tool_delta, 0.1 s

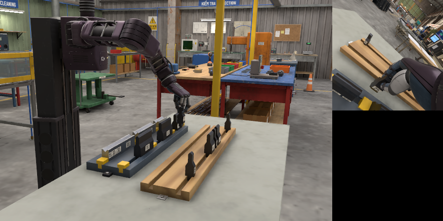R 68 280 1245, 0 100 0, 91 0 -40, 7, tips 13 29 104, 20 48 105, 6 49 105, -9 36 47, -18 35 43. Base. Camera 404, 0 22 98, 100 -2 0

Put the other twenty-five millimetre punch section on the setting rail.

R509471505500500501493t502515495i498493497m499493496r500499501l500500500 B500500500
